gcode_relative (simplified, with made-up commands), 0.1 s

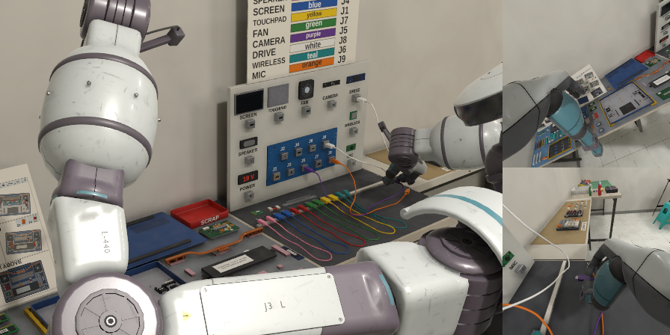R 855 -607 49, 57 -4 -82, -19 -98 -9, 0, tips 24 42 133, 27 69 135, 9 55 79. L 609 460 483, 0 0 -100, -100 0 0, 119, tips 21 14 152, 30 -130 154, 6 -130 154. Base. Camera -397 959 887, 72 -58 -38, -63 -78 1

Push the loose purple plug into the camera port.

T1 G91 G1 X-1.8 Y2.8 Z16.8 A-0.1 B0.1 C0.5 S0.0
